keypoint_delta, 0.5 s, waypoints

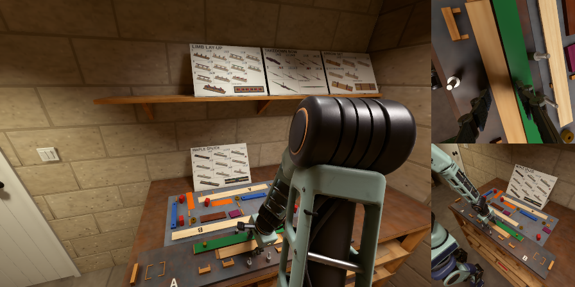R 162 642 405, -6 96 27, -23 -28 93, 48. Base. Camera 691, 0 39 92, 100 0 0

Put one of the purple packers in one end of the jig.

R499501505499498504501501496 B500500500
